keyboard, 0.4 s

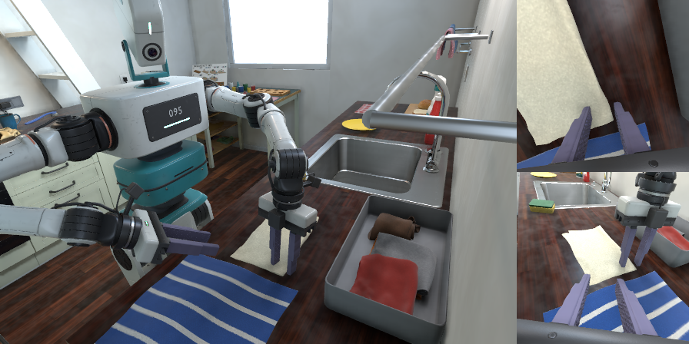R -142 442 547, 74 53 41, 48 0 -88, 43. L 29 517 551, -8 100 -4, 74 3 -67, 38. Base. Camera 1444, -3 44 90, 100 6 0

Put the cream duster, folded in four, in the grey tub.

L> f5 x3
